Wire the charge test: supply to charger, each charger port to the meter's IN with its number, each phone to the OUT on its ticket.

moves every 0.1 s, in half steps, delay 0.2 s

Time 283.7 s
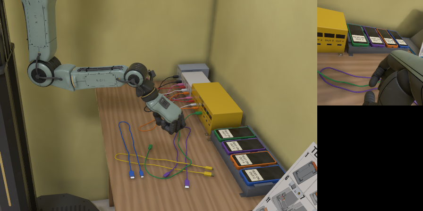C530 R514694538503598521593505463003t522541629i524573631m508553589r487548580e399643554

R450516461490468498500
R455522467491474500500
R466526475493478499500
R478528484496486500500
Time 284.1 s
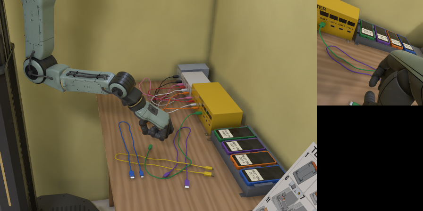C530 R504696529499599515599503485003t522541629i524573631m508553589r487548580e396643558

R489528492498494501500
R496516497
hold
hold
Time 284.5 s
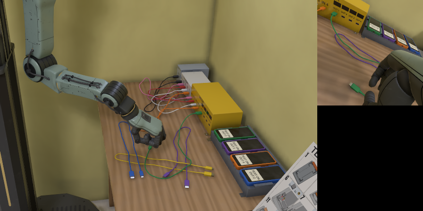C530 R498703525498599512600502497003t522541629i524573631m508553589r487548580e396642560

R504512503
R506524508498500501500
R506530508
R505530506
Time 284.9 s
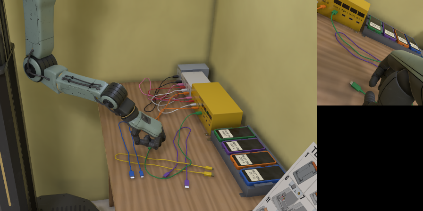C530 R498704525498599512600502497003t522541629i524573631m508553589r487548580e396642560

R502524504
R501516502499500498500
hold
R500502500
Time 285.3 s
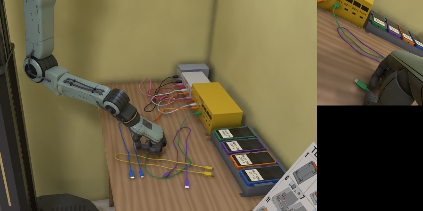C530 R499711526498599511600503497003t522541629i524573631m508553589r487548580e396643559

Rt500501500i500498500
Rt500505500i500495500
hold
Rt500504500i500495500
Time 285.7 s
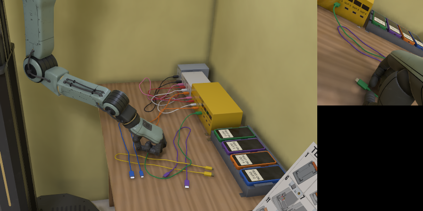C530 R500711526498599511600502497002t522541629i524572630m508552589r487548580e396642559

Rt500503500i500495500
Rt500503500i501495500
Rt500504500i501495500
Rt501503498i501497498
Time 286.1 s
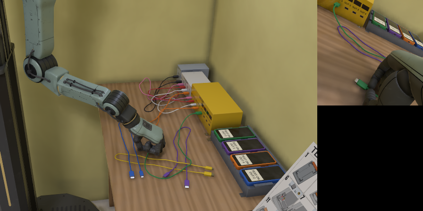C530 R500711526498599511600502497000t522546629i525565631m508552589r487548580e396642559

R500500500t501504498i501496498m500500498r500500498
R500492500m500500497
R500480500r500501497
R500468500t500504498i500496498m500500498
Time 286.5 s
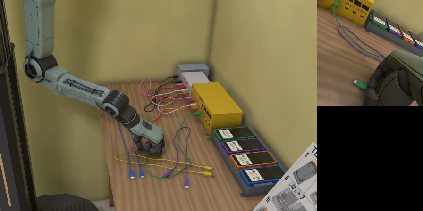C530 R499710526498599511600502497000t523547629i526564631m508553588r487548578e396642559

R500460500m500500498r500501498
R500464500
R500476500r500500499
R500488500m500500499r500500499
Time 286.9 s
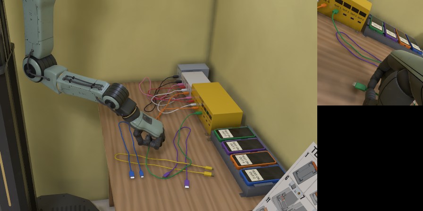C530 R499703526498599510600502497000t522547629i525564631m508553585r487549576e395642559

hold
hold
R508484498502506499500
R518468495503514501500
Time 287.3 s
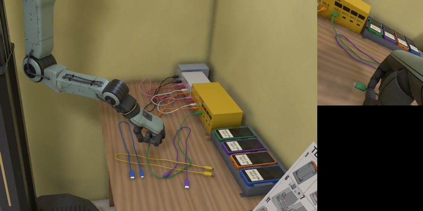C530 R499701526498599510600502497000t522547629i525564631m508553584r487549575e395642559

R534464491504526500500
R547464491506538499500
R557466488507546496500
R561470486509552495500
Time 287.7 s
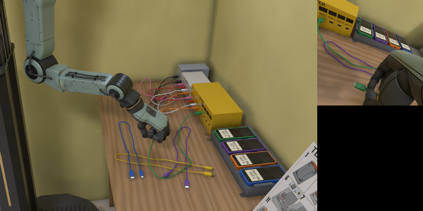C530 R505695525500599514598502481000t522547629i525564631m508553584r487549575e397643558

R562474485509554495500
R562478485506552495500m500500501r500500501
R563480487505552493500
R563482487507554492500
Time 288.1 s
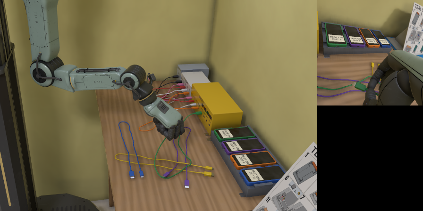C530 R519688522509598518584502445000t522547629i525564631m508553584r487549575e404643553

R563480487507554492500
R566478488504556491500
R569486489503556492500
R571508490503554492500
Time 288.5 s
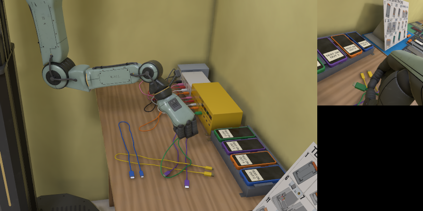C530 R534684519522596516555502416000t522547629i525564631m508553585r487549576e415643550

R562534492503542492500
R542562498500522496500
R529572503
R527562508
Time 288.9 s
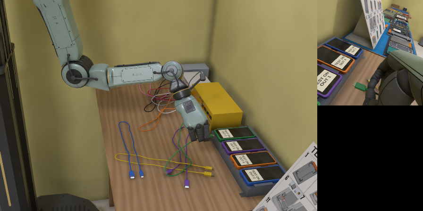C530 R549690517532594508521501402000t522547629i525564631m508553585r487549576e434640549

R529546507
R526530507
R518514504
hold
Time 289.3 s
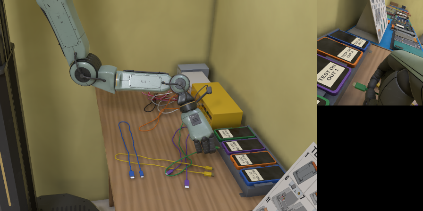C530 R555701518532594508521501402000t522547629i525564631m508553585r487549576e441638549

R500500500
hold
hold
R504496500502500499500
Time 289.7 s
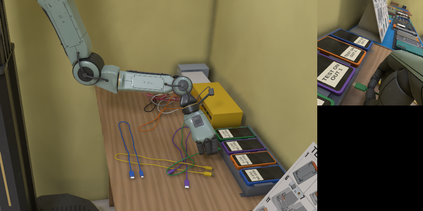C530 R556702518532594508521501402000t522547629i525564631m508553585r487549576e442638549

R506494499504500500500
R506496499
R504498500
R505500502
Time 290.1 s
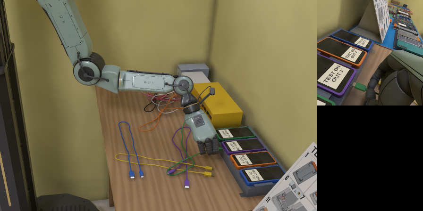C530 R557701518532594509521502402000t522547629i525564631m508553585r487549576e443638549

R505502502
R508502503
R508500503
R505498502
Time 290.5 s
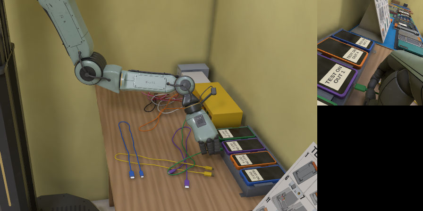C530 R559701518532594509521502402000t522547629i525564631m508553585r487549576e445637549

Rt501505498
Rt501505497i501495497m500500499r500500499
Rt501506497i501494497
hold
R500500500t501507496i501493496m500500499r500500499
R497500499
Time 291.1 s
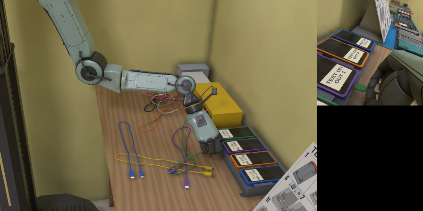C530 R559701519532594509521502402000t522547629i525564631m508553584r487549575e445637549

R493500499t502508496i502492496m500500499r500500499
R493500499t502509495i502492495m500500499
R495500498i502491495r500500499
Rt501510494m500500499
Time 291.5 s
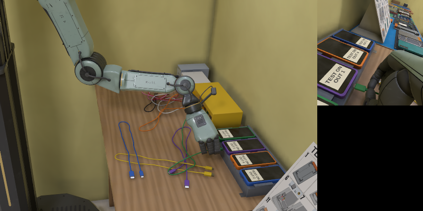C530 R558701519532594509521502402000t522547629i525564631m508553583r487549574e444637549

Rt501511494i501490494m500500499r500500499
Rm500500499
Rt502512493i502489493m500500499r500501499
hold
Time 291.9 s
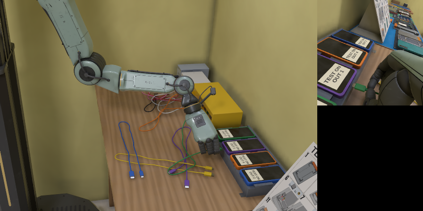C530 R558701518532594509521502402000t522547629i525564631m508553582r487549573e443637549

R499498498501500497500
R498496496503502494500t502514492i502487492m500500498r500500499
R499498498503502494500
Rt502515491i502486491r500500498
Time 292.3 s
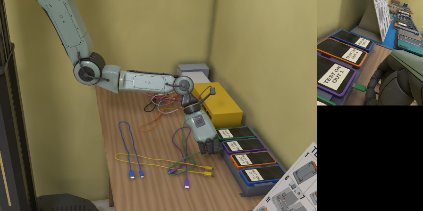C530 R558701518534593510521503402000t522547629i526564631m508553581r487550572e442638549

R505500502
R507500501t504515492i500486491m500501499
R508500503t505513493i502487492m500501498r499501498
R508500503t505509496i502491495m500501497
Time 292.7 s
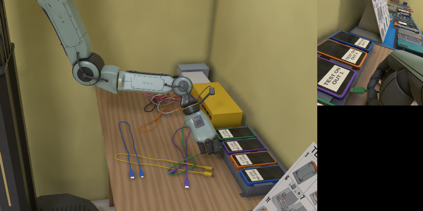C530 R558701518536593511521503402000t519549628i525563631m508553580r487550570e442638549

R509498504t505510495i502490494r500501498
Rt505512493i502488492m500500498
Rt505514492i501486491
R509502504t505516491i501484489
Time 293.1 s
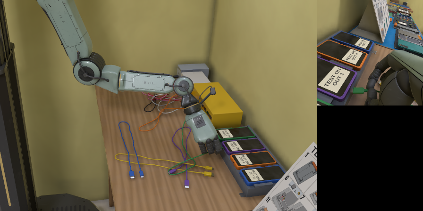C530 R559701518536593511520503402000t520549628i528563631m508554577r486551568e443637549

Rt507517490i504482488
Rt507518489i504482487
Rt507519488i504481486
R505502504503500501500
